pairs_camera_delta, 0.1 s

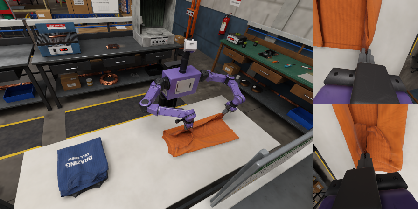R 242 192 1222, 4 58 81, 31 77 -56, 3. L 653 82 1446, -33 61 72, -31 -79 53, 5. Base. Camera 1909, 7 -74 -67

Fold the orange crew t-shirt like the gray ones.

R: position x=+5 y=+26 z=-4 rotation rx=+3.2 ry=-0.8 rz=+1.2 grip=-3 | L: position x=+4 y=+14 z=-4 rotation rx=+4.8 ry=-1.0 rz=+1.5 grip=+2 | base forward=+0 left=+0 turn_left=+0.0
